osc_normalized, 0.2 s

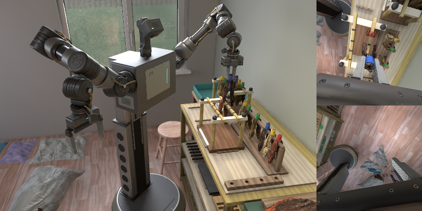R 270 -599 404, 0 0 -100, 0 -100 0, 110. L 432 278 404, 0 -1 -100, 71 70 -1, 21. Camera 940 -1033 931, -55 70 -46, 79 61 -3

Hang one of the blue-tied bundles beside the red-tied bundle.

[0.000, 0.000, 0.000, 0.000, 0.000, 0.000, -1.00, -0.005, -0.018, -0.125, 0.000, 0.000, 0.000, 0.66]
